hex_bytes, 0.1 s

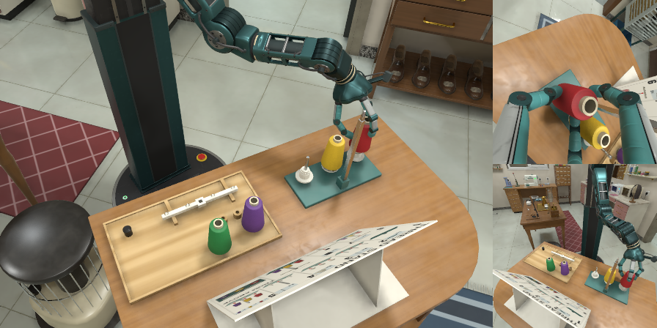R 319 818 790, 36 82 -44, -58 -17 -80, 48, tips 0 -31 152, 29 17 152, -28 16 153. Camera 950, 1 77 63, 100 -1 0

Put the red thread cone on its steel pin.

7E97FB823800800800C5D800800800800800800800800800
